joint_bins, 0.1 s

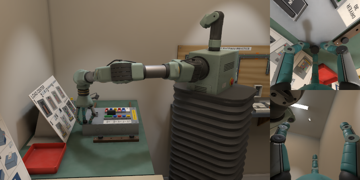R joints -19 20 -10 136 -151 -77 -24, 205 -202 345, -1 15 99, 90 -43 7, 142, tips 0 -82 147, 71 41 147, -71 41 147. L joints 103 69 -118 77 -108 89 -170, 467 557 84, 0 0 -100, -86 -51 0, 35, tips 0 25 146, 22 -13 146, -23 -12 146. Torso joints 386. Base. Camera -494 1253 604, 63 -72 -29, -75 -66 1

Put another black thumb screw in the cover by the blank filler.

128 128 128 128 128 128 128 255 128 128 128 128 128 128 128 128 128 131 128 128 129 127 131 127 63 128 128 128 128 128 128 128 128 128 128 128 128 128
